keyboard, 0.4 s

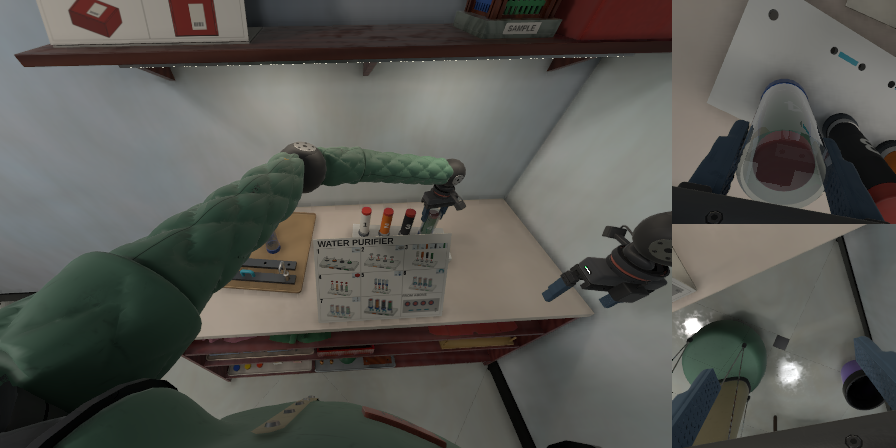R 532 502 234, 0 100 0, 99 0 -12, 110. L 368 666 644, 0 100 0, -98 0 -19, 57. Base. Head 7 47. Camera 818, -1 74 68, 100 1 0

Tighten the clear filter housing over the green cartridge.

L> w1 z12
